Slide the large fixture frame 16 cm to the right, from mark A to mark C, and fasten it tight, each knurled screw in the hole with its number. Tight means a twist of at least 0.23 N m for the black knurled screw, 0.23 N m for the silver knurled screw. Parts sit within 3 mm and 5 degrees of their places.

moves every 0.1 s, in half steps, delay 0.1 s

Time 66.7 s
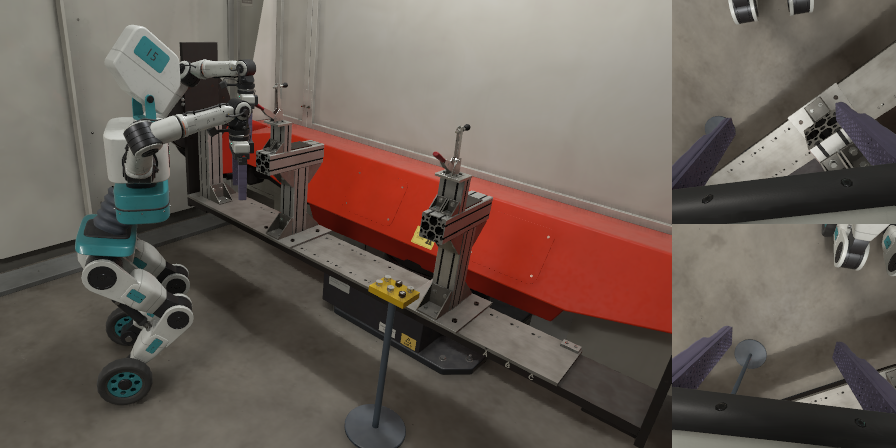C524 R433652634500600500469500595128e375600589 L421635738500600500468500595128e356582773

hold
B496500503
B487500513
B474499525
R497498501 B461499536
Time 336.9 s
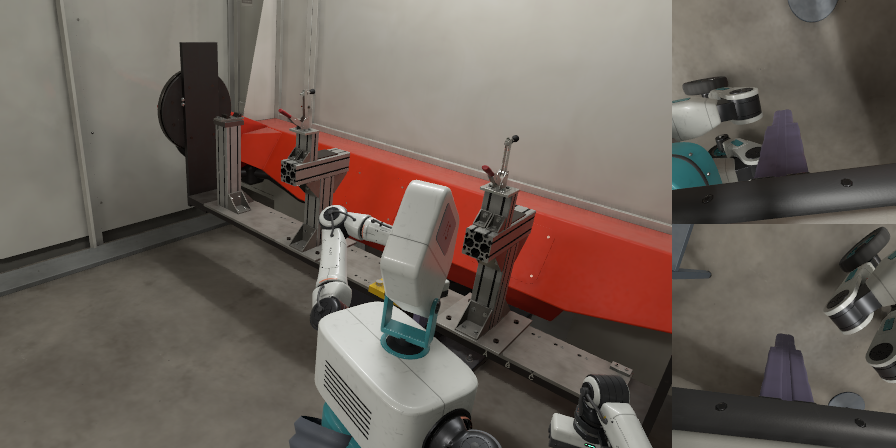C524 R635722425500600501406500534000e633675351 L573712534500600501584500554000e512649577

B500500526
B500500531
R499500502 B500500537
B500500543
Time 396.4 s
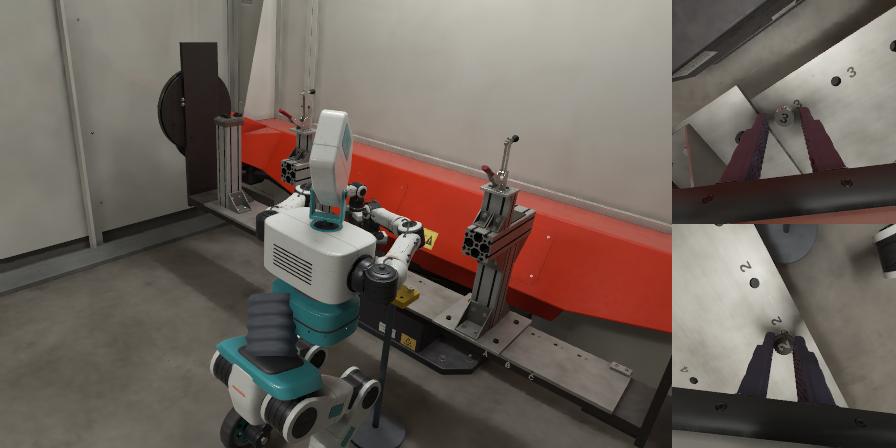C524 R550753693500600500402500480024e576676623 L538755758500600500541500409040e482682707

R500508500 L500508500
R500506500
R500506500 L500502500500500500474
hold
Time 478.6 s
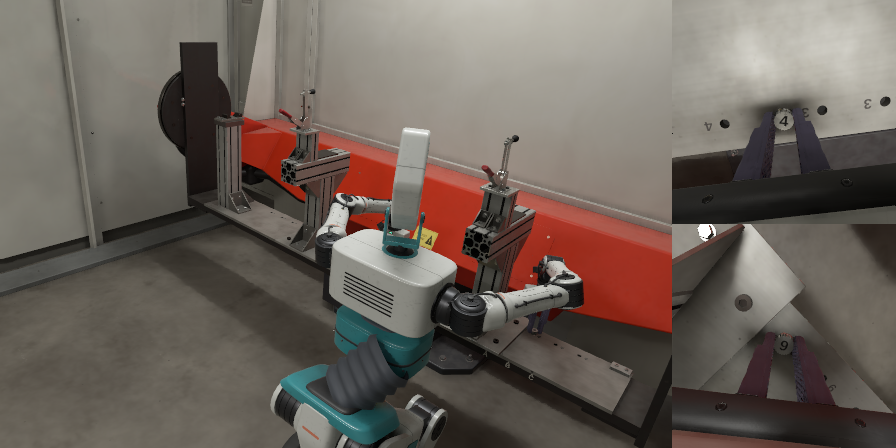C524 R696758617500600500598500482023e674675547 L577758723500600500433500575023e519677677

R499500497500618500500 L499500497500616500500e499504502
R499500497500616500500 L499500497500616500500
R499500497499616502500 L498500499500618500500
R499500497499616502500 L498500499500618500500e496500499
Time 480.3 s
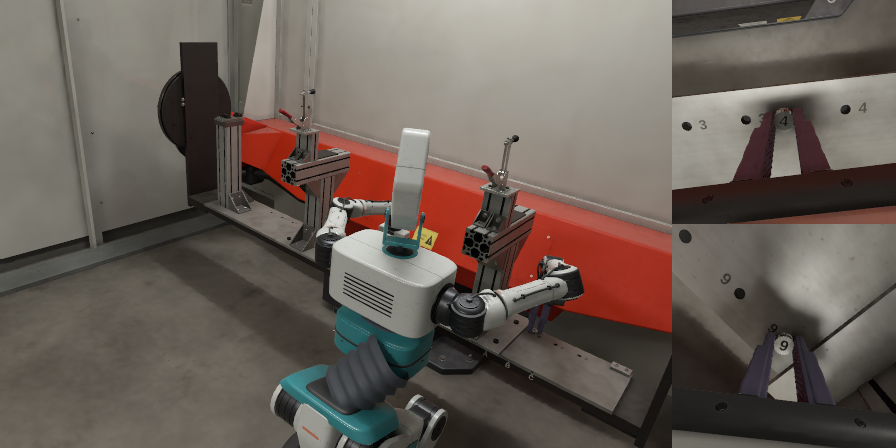C524 R696759617500600500400500503023e672669549 L577759723500600500577500436023e518680677

hold
L501496498
hold
hold
R500500500500500500510 L501496498500500500510
R500500500500500500507 L501496498500500500507
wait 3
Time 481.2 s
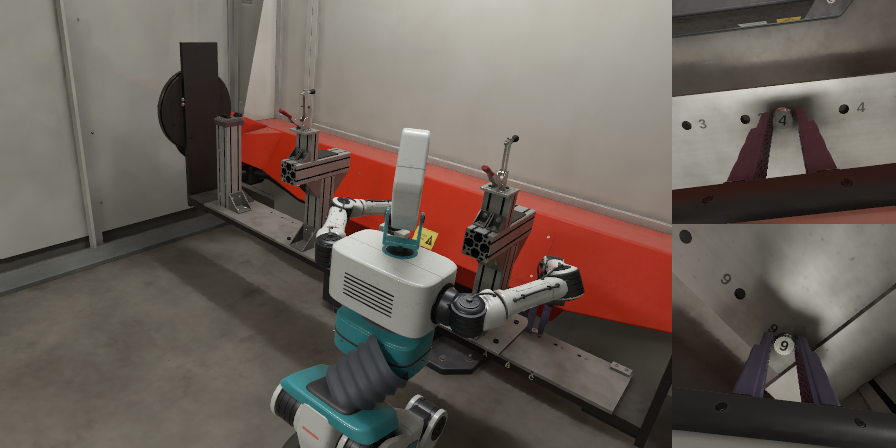C524 R696758617500600500400500503033e672669549 L577758723500600500577500436030e518680677

hold
R500496500500474500500 L499498502500474500500
R500490500500426500500e501496498 L499492502500426500500e502488501
R500488500500394500500 L500488500500394500500
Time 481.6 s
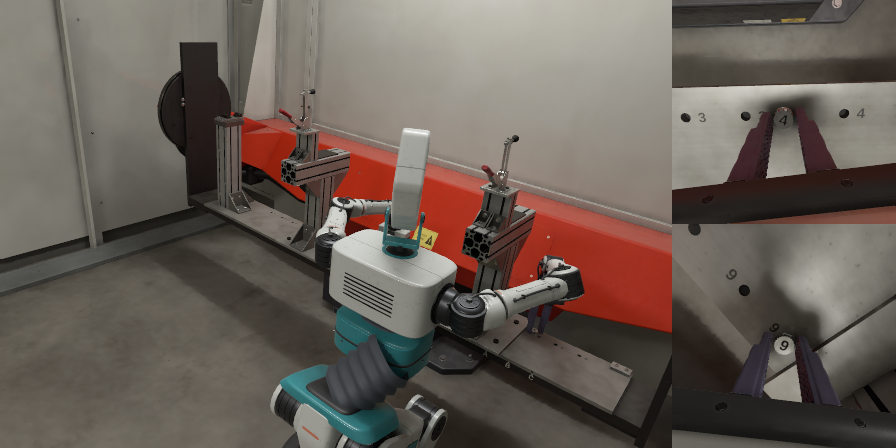C524 R696758617500600500401500487030e673669548 L577758723500600500586500450030e518680677

R499486502500384500500 L502488501500386500500
R500492500500384500500 L500492500500384500500
R500496500500384500500 L500496500500384500500e501490498
R500500500500384500500 L500500500500384500500
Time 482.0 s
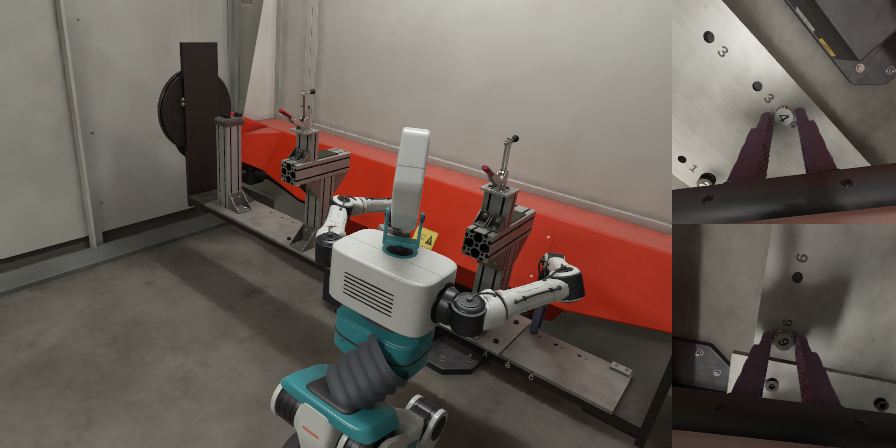C524 R696756617500600500447500415030e673670547 L577755723500600500594500535030e518678677

R500500500500384500500e502504501 L500500500500384500500
R502500501500384500500 L500498500500384500500
R499500502500384500500 L501500498500382500500
R499502502500382500500 L501502498498382499500e501494498
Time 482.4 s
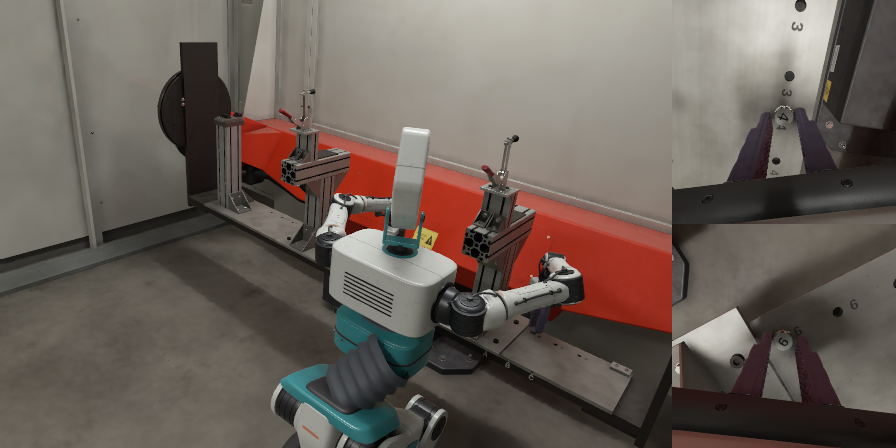C524 R696756617500600500533500406030e674672547 L577755723500600500531500595030e519677677

R500500500501382498500 L500500500498384499500
R501500498500384500500 L499498502500384500500
R501500498500384500500 L500500500500384500500
R500500500500384500500 L500500500500384500500e503492499
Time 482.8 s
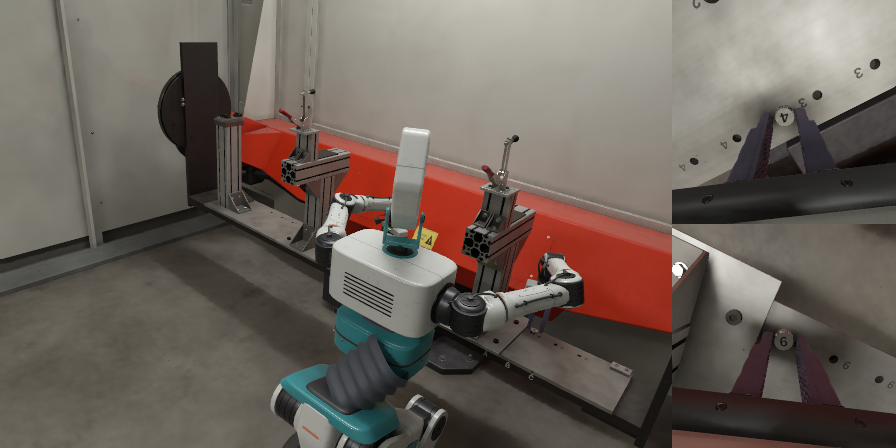C524 R696756617500600500595500468030e674674547 L577755723500600500445500583030e519676677

R500500500500384500500 L500500500500384500500
R500500500500384500500e500498500 L500500500500384500500
R500500500500384500500 L498500499500384500500
R499500502500384500500 L500500500500384500500e503494499
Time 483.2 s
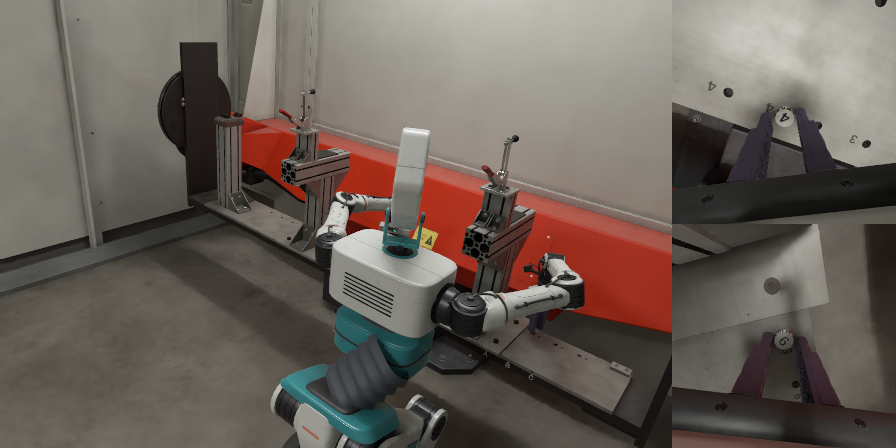C524 R696756617500600500584500554030e674675546 L577755723500600500400500509030e519675677

R500506500499384502500 L500504500500384500500
R500508500500384500500 L500506500500384500500e503496499
R500508500500384500500 L500510500501384498500
R500508500500384500500 L502508501501384498500e503494499
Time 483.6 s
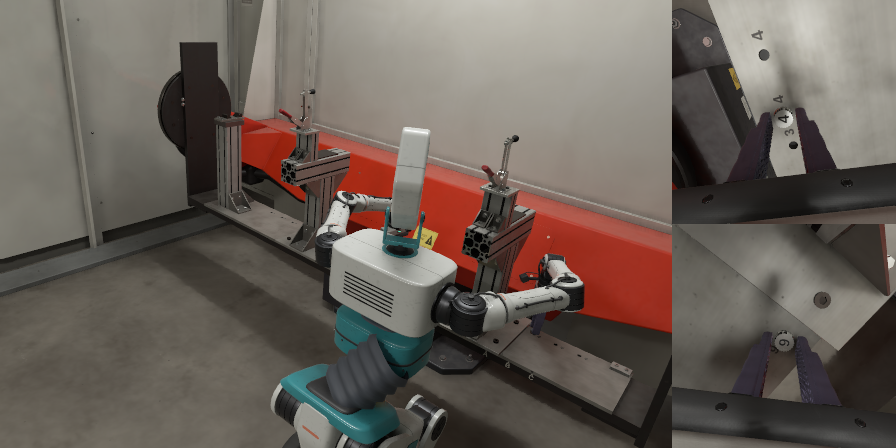C524 R696757617500600500510500599030e674676546 L577756723499600500431500428030e520674677

R500510500500384500500 L500510500500384500500e507494498
R500506500500384500500 L500506500500384500500e505492497
R500502500501384498500 L500502500500384500500
R500500500501438498484 L500500500500438500484
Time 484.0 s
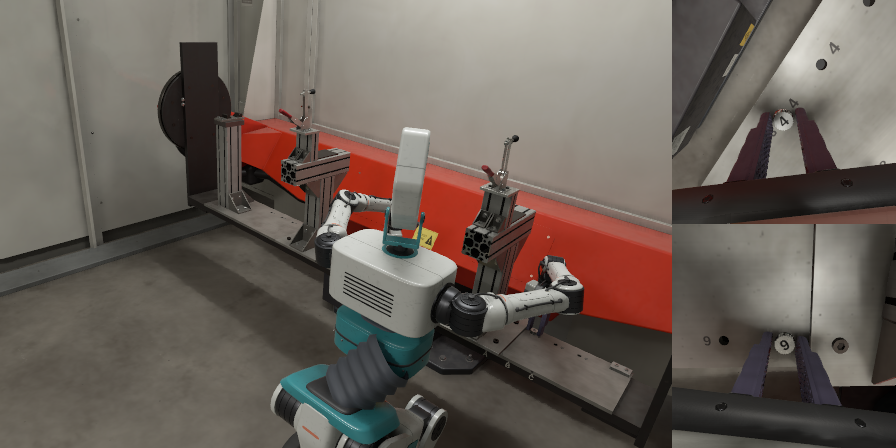C524 R696758617500600500429500570030e675679546 L577758723500600500513500401030e521673676

R500500500498532499500 L500500500500532500500
R500500500498596499500 L498500499500596500500
R500502500500614500500 L498500499500614500500e496502501
R500502500500616500500e498490499 L500502500500616500500
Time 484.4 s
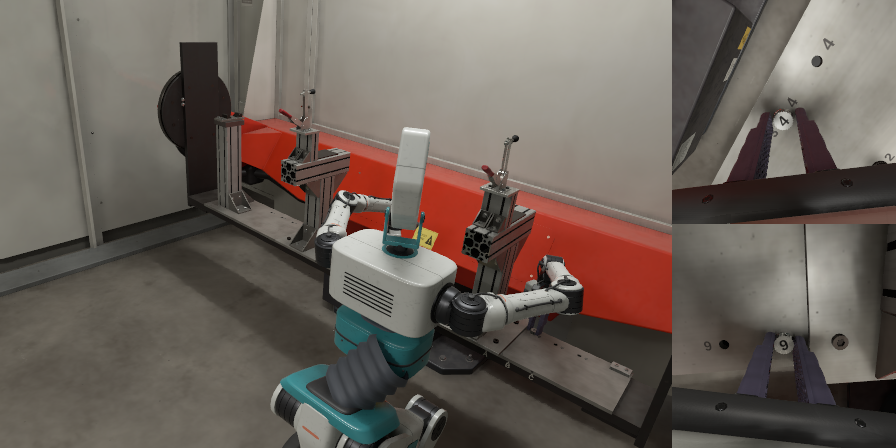C524 R696758617500600500453500588024e675679546 L577758723500600500483500401025e521674677

R500502500500618500500 L501502498500616500500
R500502500500618500500 L501502498498616499500
R500500500500616500500 L501502498499618502500
R500500500500616500500 L501500498500618500500e499506502
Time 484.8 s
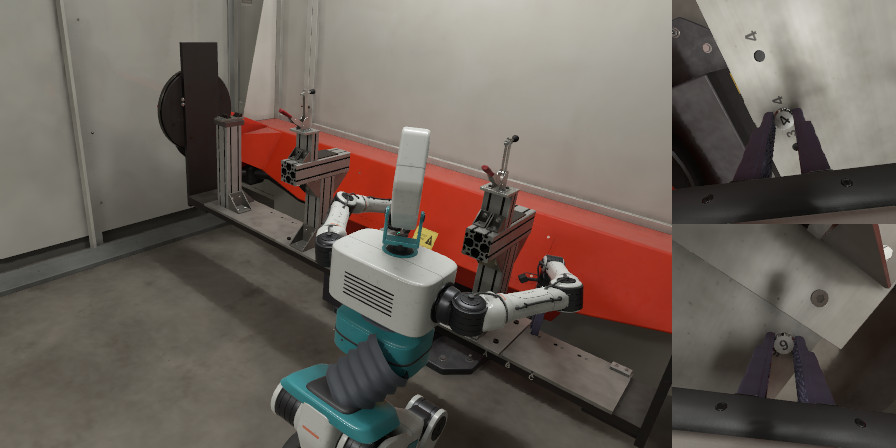C524 R696758617500600500540500592024e674677547 L577758723500600500413500452023e520675677

R500500500500616500500 L501500498500616500500
R500500500500616500500e498490499 L501500498499616502500
R501500498500616500500 L501500498499616502500e504506501
R500500500500616500500 L501500498499616502500
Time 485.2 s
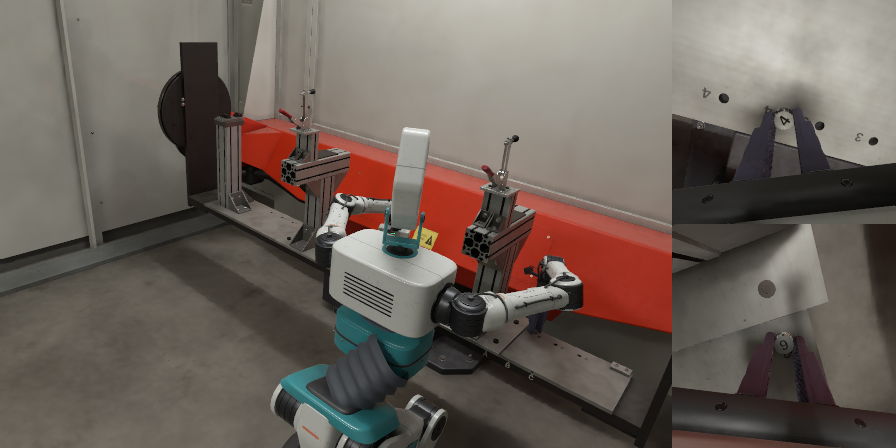C524 R696758617500600500596500527024e674676547 L577758723500600500408500538023e519676677

R500500500500616500500 L501500498499616502500e503500499
R500500500500618500500 L501500498500616500500
R500500500500618500500 L501500498500616500500
R500500500500616500500 L501500498499616502500
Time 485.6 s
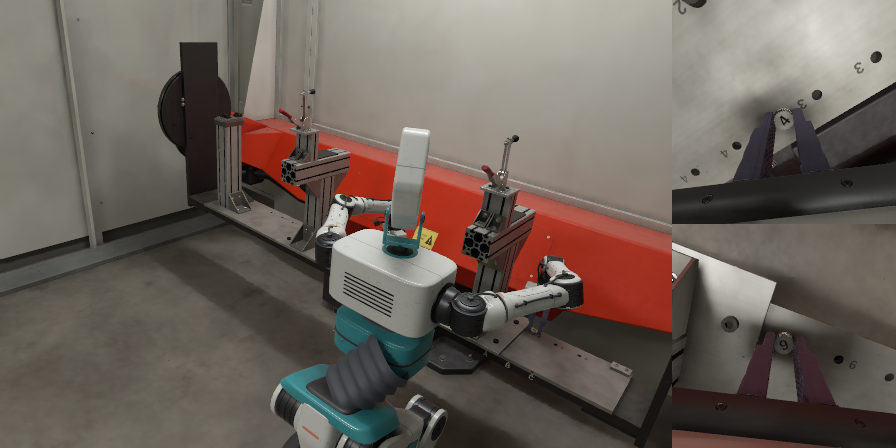C524 R696758617500600500580500441024e674675547 L577758723500600500472500596023e519677677

R500500500500616500500 L501500498500616500500e500500500
R501500498500616500500 L501500498500618500500
R500500500500616500500e498488508 L501500498500618500500
R500500500500616500500 L501500498500616500500
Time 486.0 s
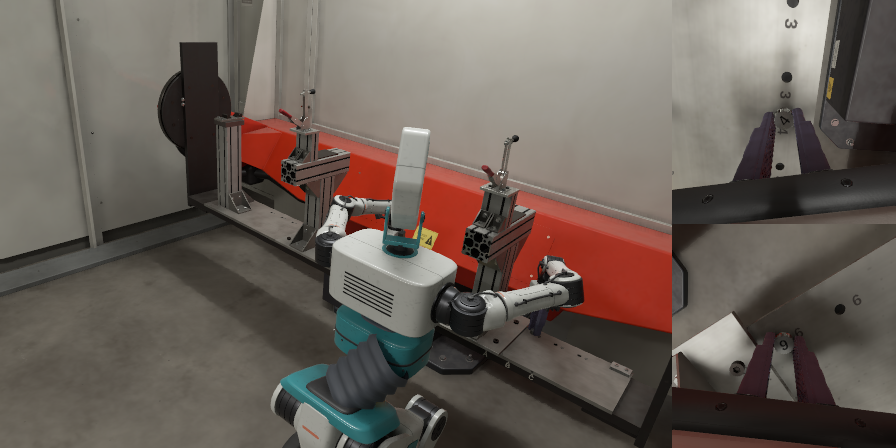C524 R696759617500600500504500400024e674674547 L577758723500600500558500581023e519678677

R500500500500616500500 L501500498500616500500e498500499
R500500500500616500500 L501500498500616500500
R500500500500616500500 L501500498500616500500
R500500500500616500500 L501500498500616500500
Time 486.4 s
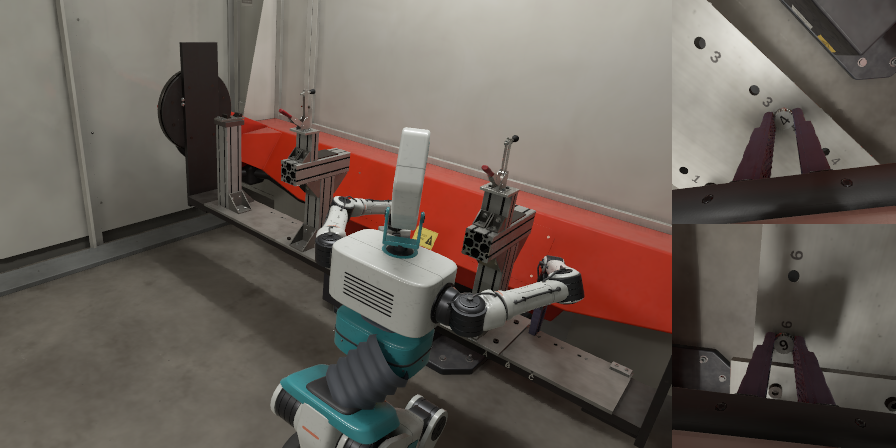C524 R696759617500600500425500434024e673671548 L577758723500600500600500506023e519679677

R500500500500618500500 L501500498500616500500e502498501
R500500500500590500500 L501500498500590500500
R500500500500542500500 L501500498500542500500
L501500498500510500500
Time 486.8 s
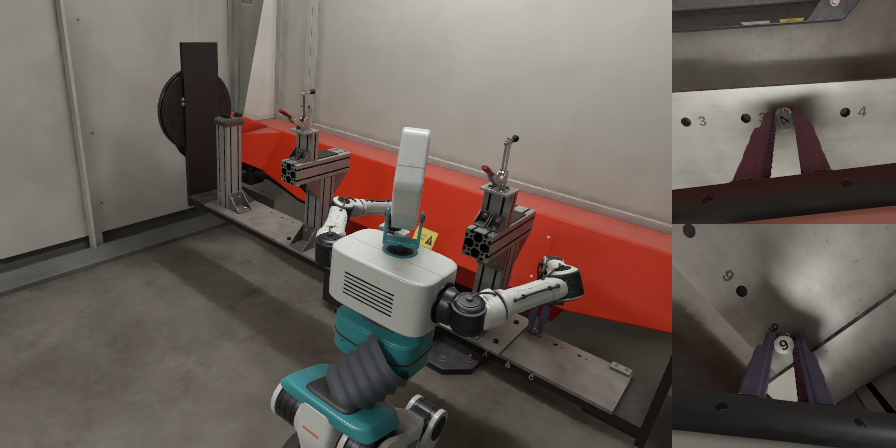C524 R696759617500600500400500502024e673670549 L577758723500600500578500437023e518680677

hold
hold
R500500500500500500510 L501500498500500500510
R500500500500500500506 L501500498500500500507
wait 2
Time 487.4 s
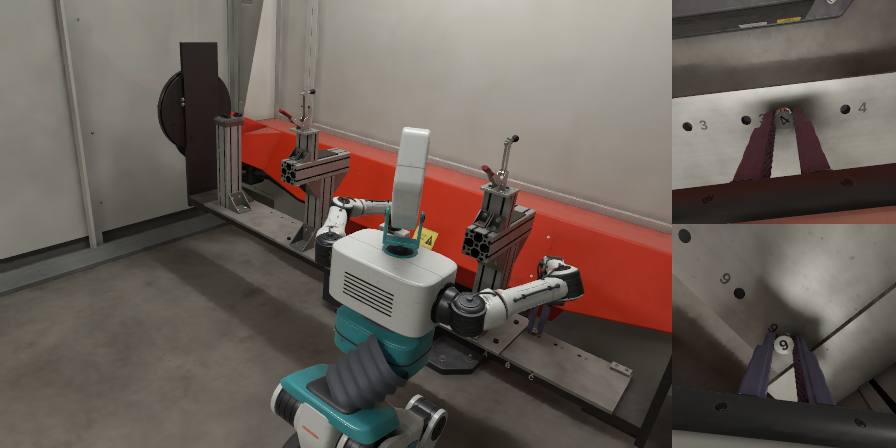C524 R696759617500600500400500504032e673670549 L577758723500600500577500436023e518680677

hold
hold
R500498500500472500500 L499496502500472500500
R500492500500426500500 L501490503500424500500
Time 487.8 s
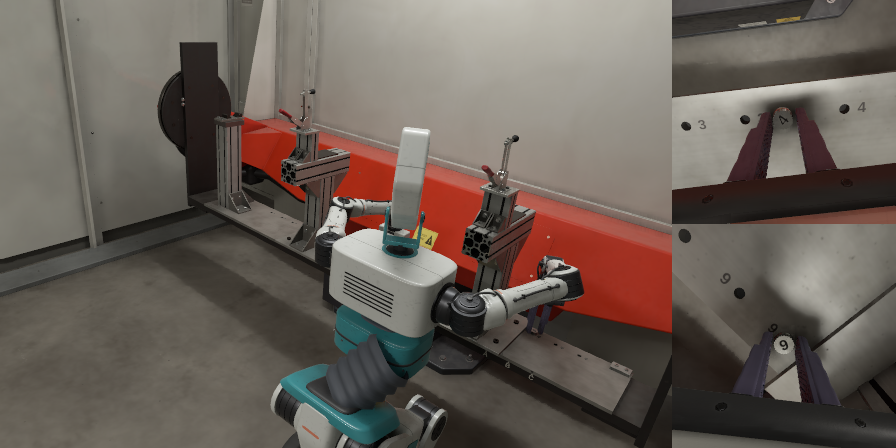C524 R696759617500600500400500501030e673670549 L577758723500600500579500438030e518680677

R500488500500394500500e501498498 L502488501500394500500
R500488500500384500500 L500488500500386500500e504490501
R500490500500384500500 L500492500500384500500e501486498
R500496500500384500500 L500496500500384500500e503490499
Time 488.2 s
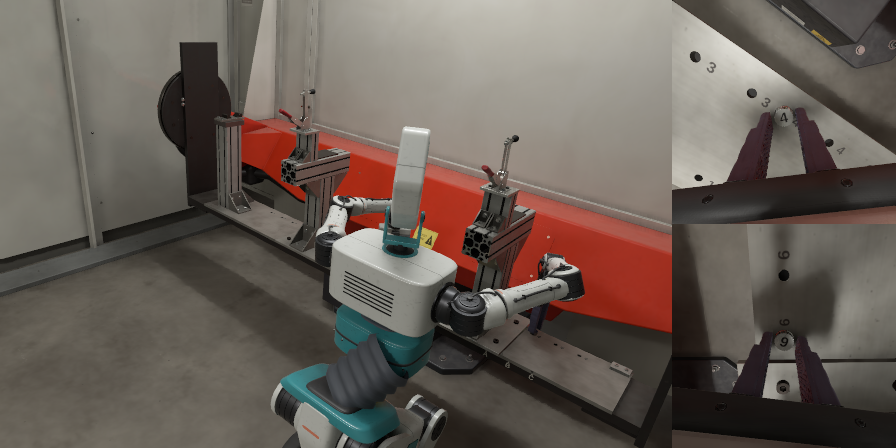C524 R696756617500600500430500429030e673669548 L577756723500600500599500513030e518679677

R502500501500384500500 L500500500500384500500
R500498500500384500500 L500498500500384500500
R500500500500384500500 L500502500500384500500e501494498
R500502500500384500500 L500502500500384500500
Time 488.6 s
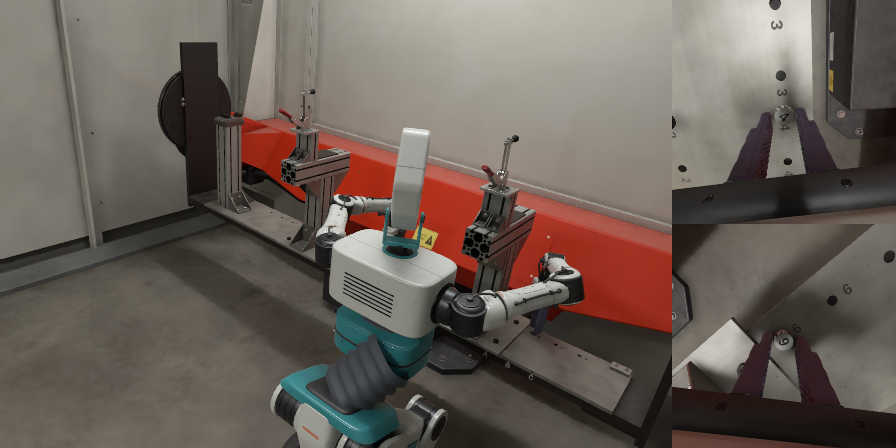C524 R696756617500600500512500401030e673672547 L577756723500600500552500586030e518678677

R500500500500384500500 L500498500498384499500
R500500500500384500500 L500500500498382499500e503496499
R500500500500384500500 L501500498500382500500
R500500500500384500500 L500500500500384500500
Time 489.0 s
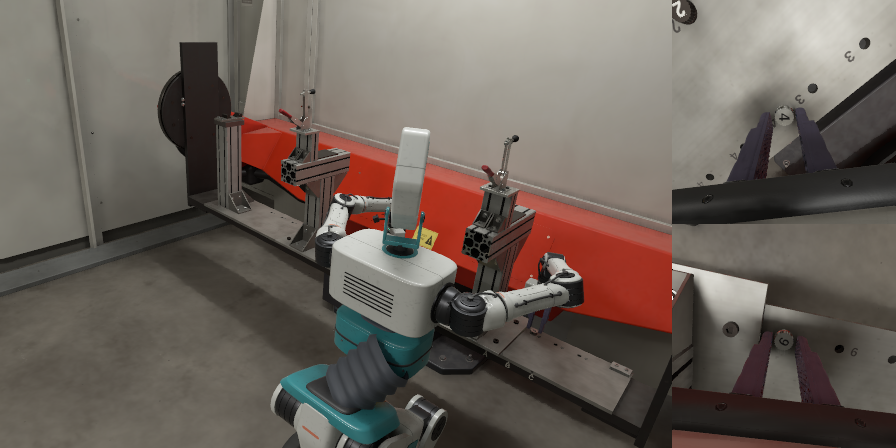C524 R696756617500600500585500447030e674674547 L577756723500600500465500594030e519676677

R500500500500384500500 L499500502500384500500e504494499
R500500500500384500500 L498500499500384500500
R500502500500384500500e501502498 L501498498500384500500e503490499
R500500500500384500500 L500500500500384500500
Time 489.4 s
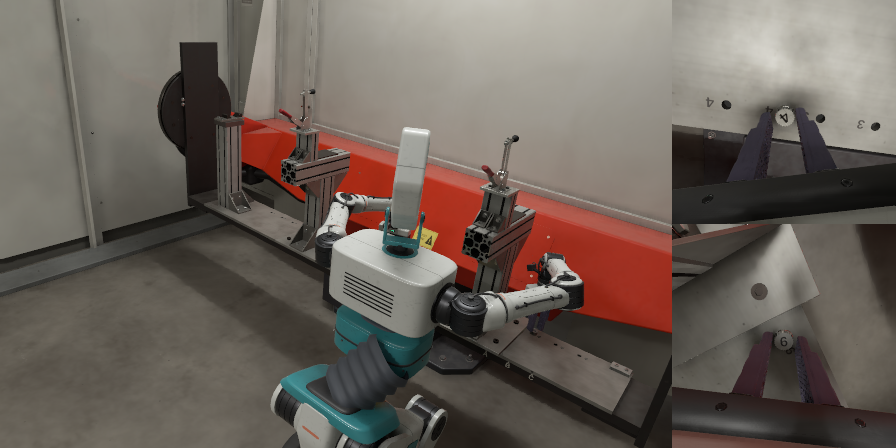C524 R696756617500600500594500533030e674675546 L577756723500600500405500531030e519675677

R500500500500384500500 L500502500500384500500
R500504500500384500500 L500504500500384500500e501498498
R500508500499384502500 L500506500500384500500
R500510500499384502500 L500508500501384498500e502494501
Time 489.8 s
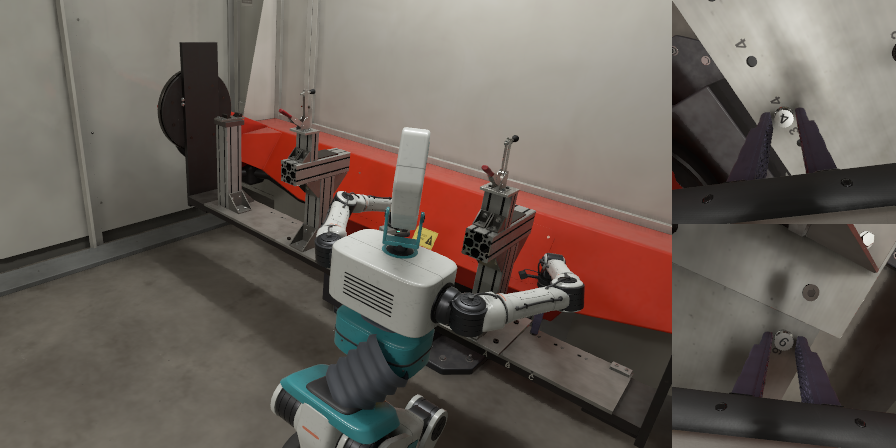C524 R696756617500600500533500595030e674677546 L577756723499600500417499445030e520674677

R500510500500382500500 L500510500501384498500e503490499
R500508500501382498500 L500508500500384500500
R500506500500384500500e499502502 L500506500500384500500
R500504500500384500500 L500504500500384500500
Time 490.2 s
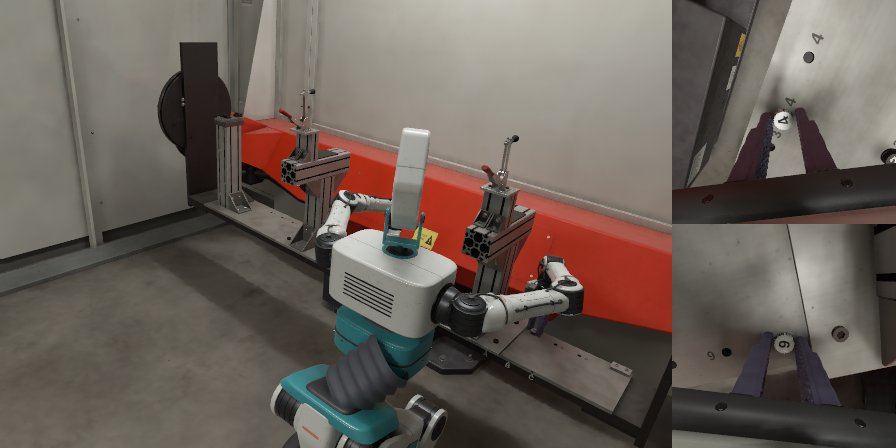C524 R696759617500600500446500584030e675679546 L577758723500600500491500400030e521673677

R499500502500438500484 L500500500500438500484
R500500500500534500500 L500500500500532500500
R500500500500596500500 L499500502500596500500e496500499
R500500500500614500500 L500500500500616500500
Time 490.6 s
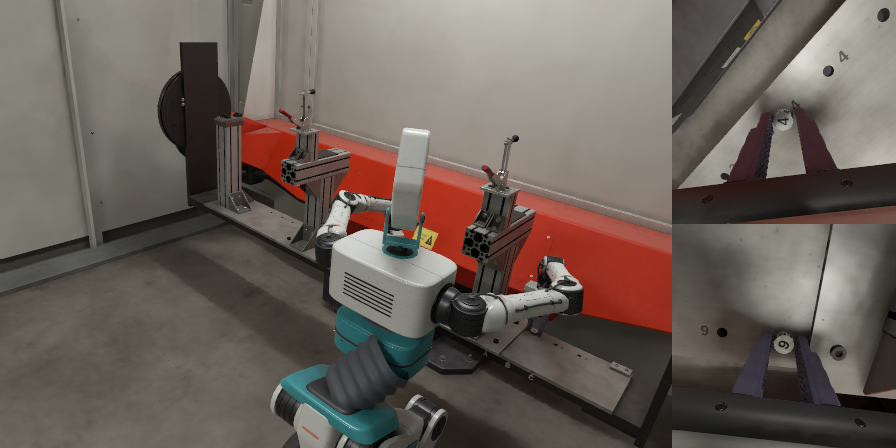C524 R696759617500600500435500576030e675679546 L577758723500600500506500400030e521674677

R500500500500616500500 L501500498500616500500
R500500500500616500500 L501500498500616500500
R500500500500616500500 L501500498500616500500e497504501
R500500500500616500500e499492504 L501500498500616500500
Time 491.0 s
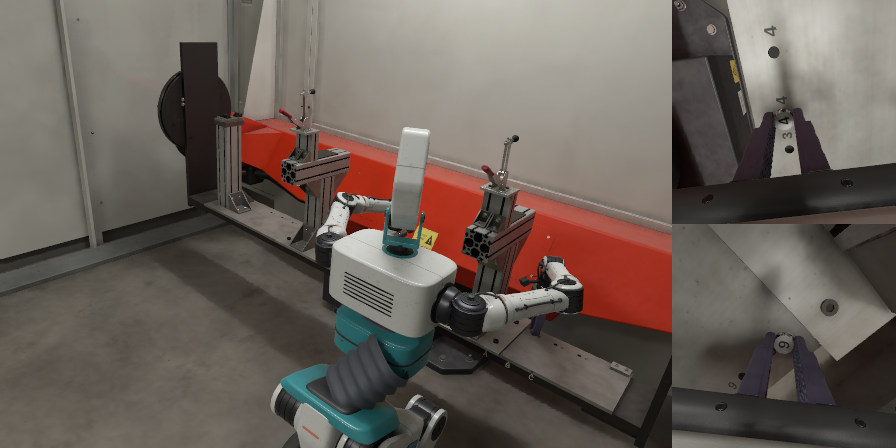C524 R696759617500600500518500598024e675678546 L577758723500600500425500433023e520675677

R500500500500616500500 L501500498500616500500
R500500500500616500500 L501500498498616499500
R500500500500618500500 L500500500498616499500e502504501
R500500500500618500500 L500500500500616500500
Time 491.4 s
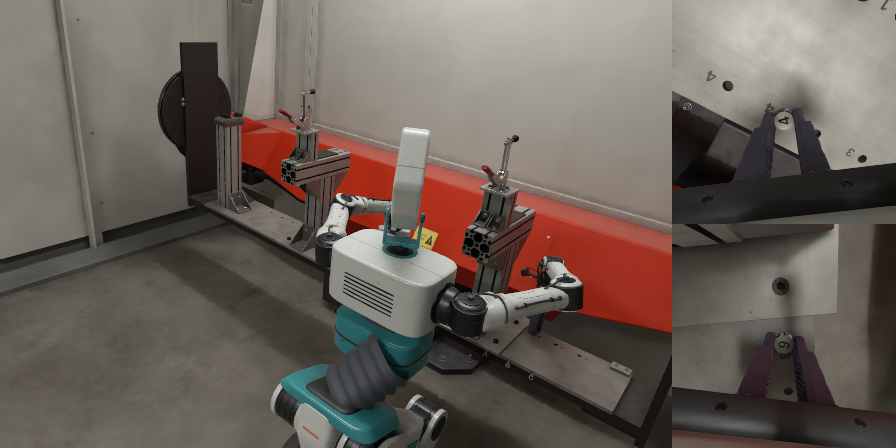C524 R696759617500600500588500547023e674677547 L577759723500600500401500516023e519676677

R500500500500616500500e497488501 L502500501500618500500
R500500500500616500500 L503500499500618500500
R500500500500616500500 L503500499500616500500e498504499
R502500501500616500500 L501500498500616500500
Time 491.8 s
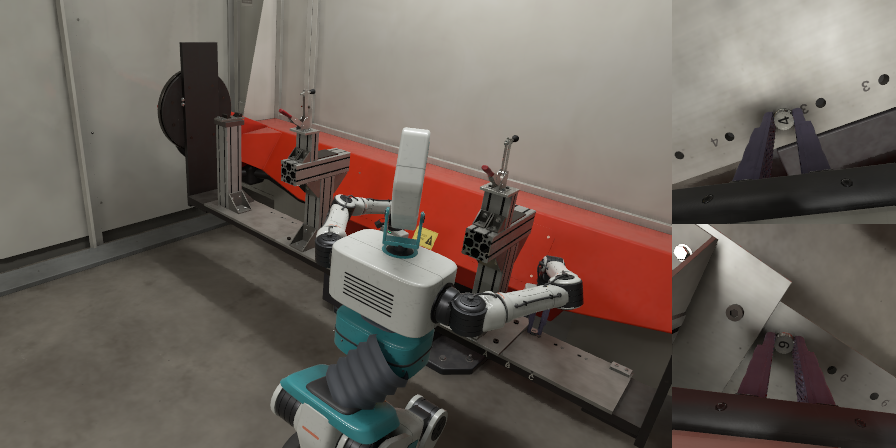C524 R696759617500600500592500460023e674675547 L577759723500600500452500588023e519678677

R502500501500616500500 L501500498500616500500
R502500501501616498500 L501500498500616500500e498498499
R502500501501616498500 L503500499500616500500
R502500501500618500500e497486503 L503500499500616500500
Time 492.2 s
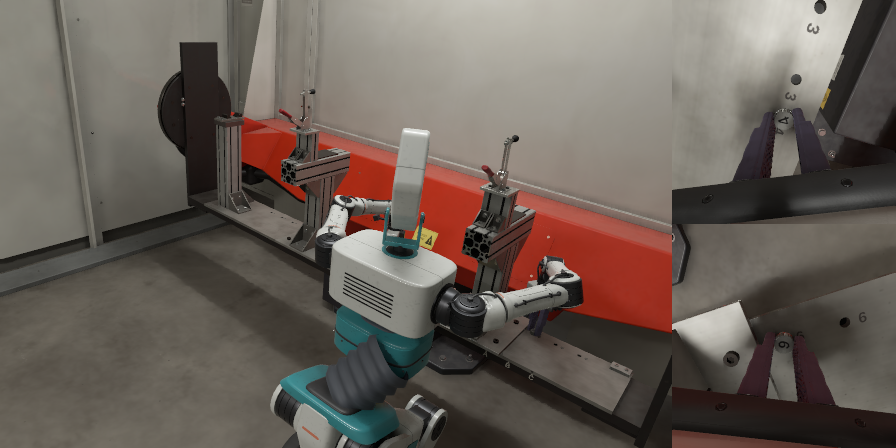C524 R696759617500600500527500404023e674674547 L577759723500600500538500592023e519678677

R502500501500618500500 L501500498500618500500
R502500501501616498500 L501500498498618499500
R502500501499616497500 L501500498498616499500
R502500501500616500500 L501500498500616500500e498498499
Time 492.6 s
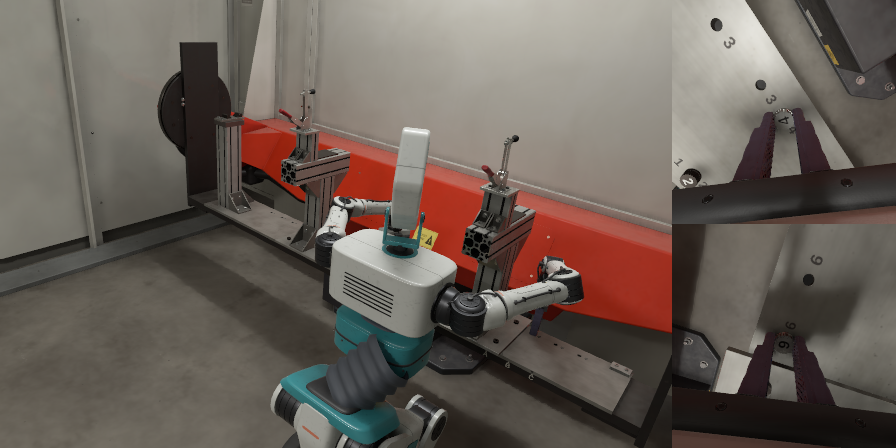C524 R696759617500600500441500419023e673672548 L577759723500600500596500527023e519679677

R502500501500616500500 L501500498500616500500
R502500501500616500500 L501500498500616500500
R501500498500590500500 L501500498500590500500
R500500500500542500500 L501500498500542500500
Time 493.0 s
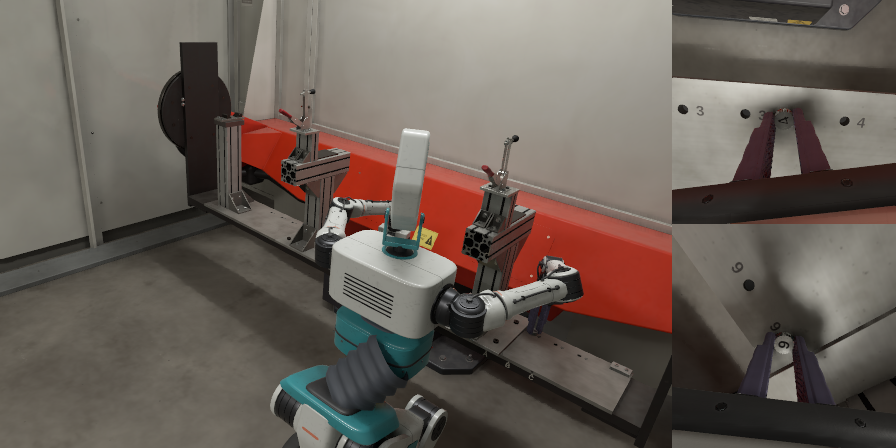C524 R696759617500600500400500493023e673671549 L577759723500600501583500444023e518680677

R500500500500510500500
hold
L501500498497500501500
hold
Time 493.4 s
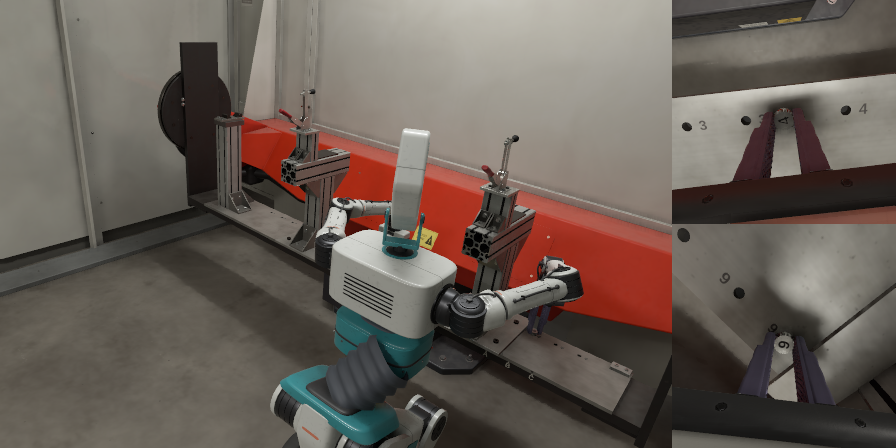C524 R696759617500600500400500504023e673671549 L577759723500600500577500436023e518681677

L501500498500500500500
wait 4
R501500498
hold
hold
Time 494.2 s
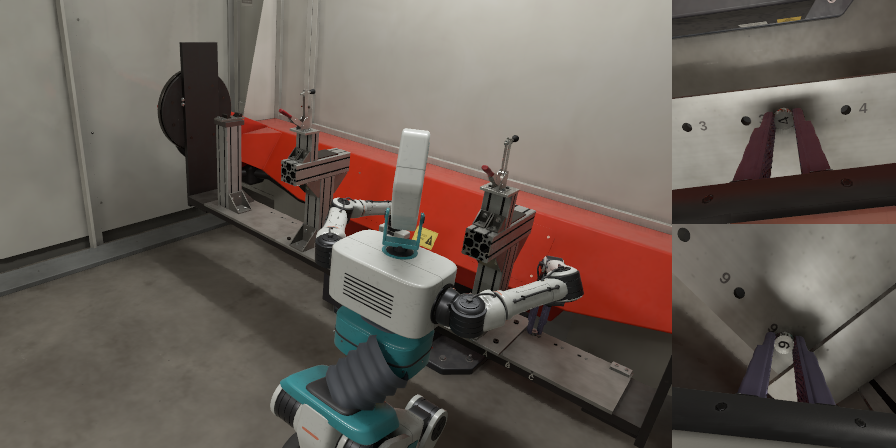C524 R696759617500600500400500503023e673671549 L577759723500600500577500436023e518681677

R501500498500500500510 L501500498500498500510
R501500498500500500507 L501500498500498500507
hold
hold
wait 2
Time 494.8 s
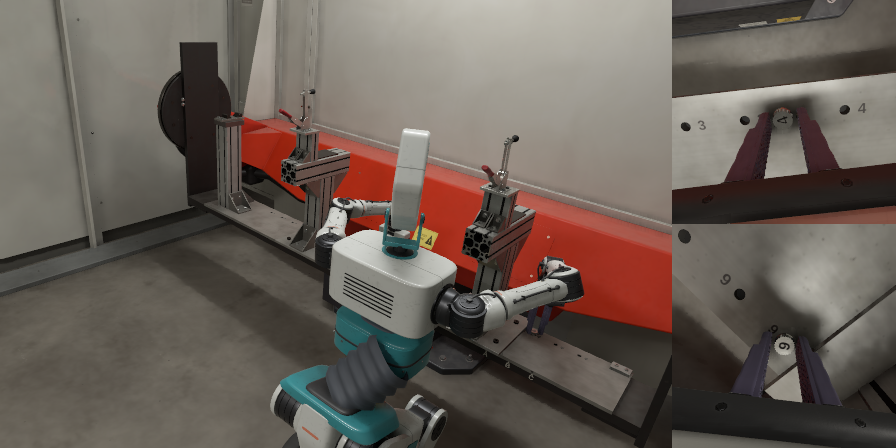C524 R696759617500600500400500503030e673671548 L577759723500600500577500436033e518681677

R499496502500474500500 L499496502500474500500
R499492502500426500500e500496500 L501492503500426500500e504488499
R500490500500394500500 L502488501500394500500e504486499
R500488500500386500500 L500488500500386500500e504492501
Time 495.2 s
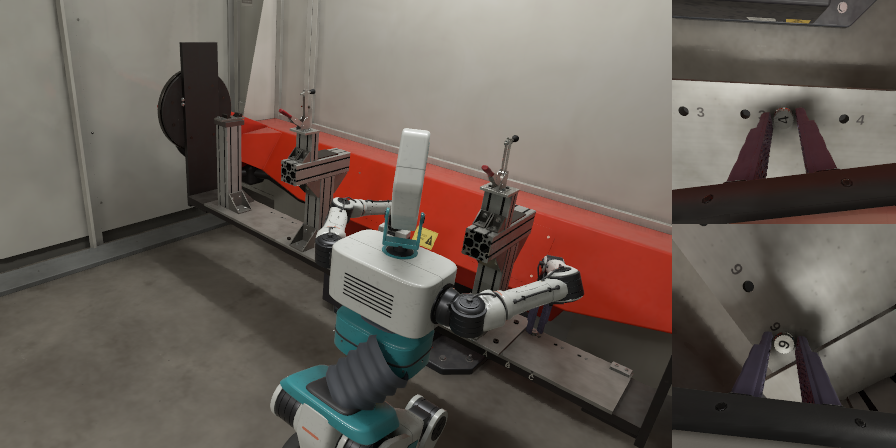C524 R696758617500600500403500477030e673670548 L577758723500600500591500459030e519680677

R500492500500386500500 L498492499500384500500e500490500
R500496500500384500500 L500496500500384500500
R500500500500384500500 L500500500500384500500
R500500500500384500500 L500500500500384500500
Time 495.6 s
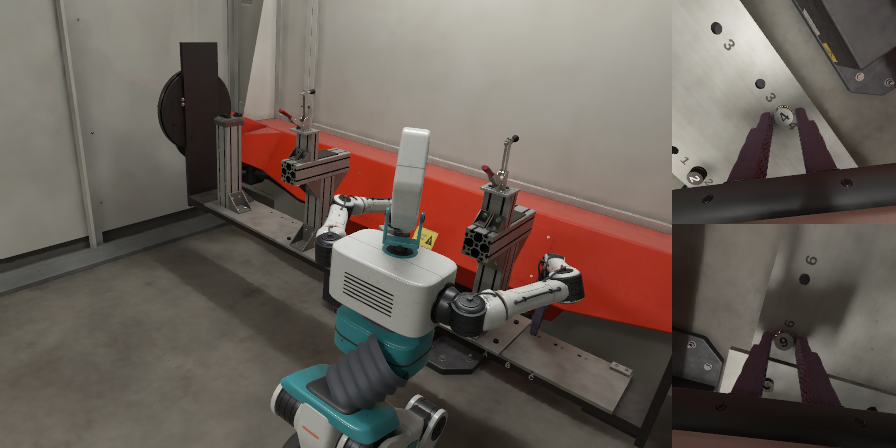C524 R696756617500600500456500410030e673671548 L577756723500600500590500545030e519678677

R500500500500384500500 L500500500500386500500e501492498
R500500500500386500500 L500500500500386500500
R500500500500386500500 L500500500500384500500
R500500500500384500500 L498500499500384500500e502496501
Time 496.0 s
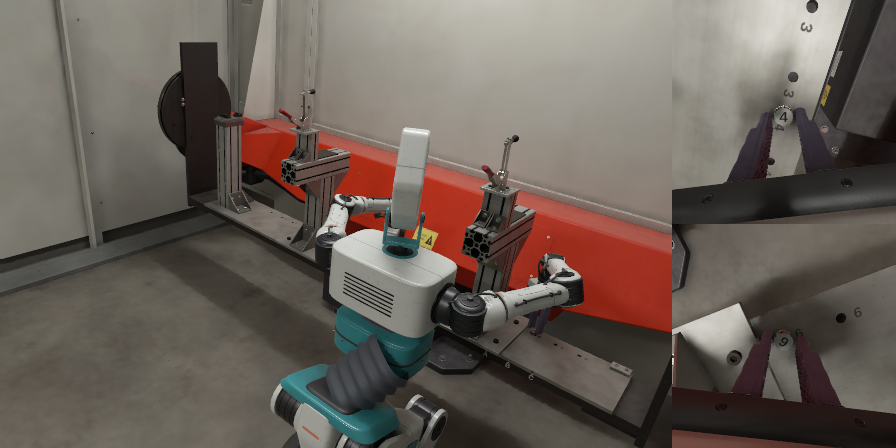C524 R696756617500600500543500410030e674674547 L578756723500600500522500598030e519677677

R499500502500384500500 L498500499500384500500
R500500500500384500500 L500500500500384500500e501494498
R500500500500384500500 L500500500500384500500
R500500500500386500500e501500498 L502498501500386500500e505490497
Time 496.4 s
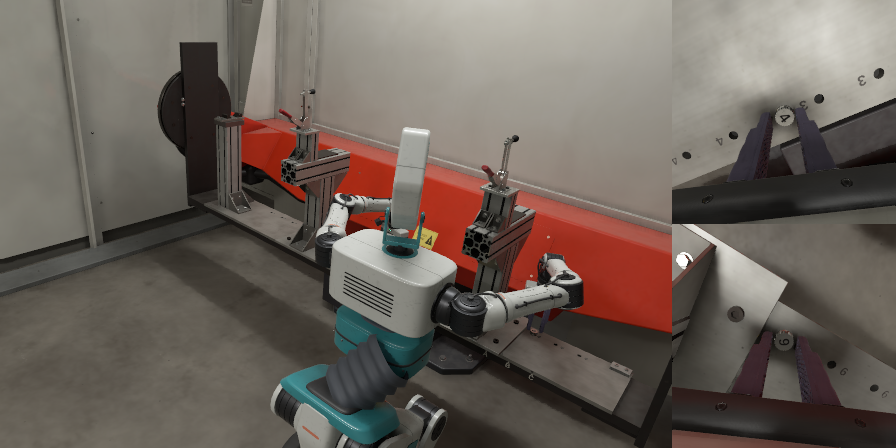C524 R696756617500600500597500477030e674675547 L577756723500600500437500578030e519676677

R500502500500386500500 L500502500500386500500
R500504500499384502500 L500504500501384498500
R500508500499384502500 L500508500501384498500e498496499
R500508500500384500500 L500508500498384499500e505494497
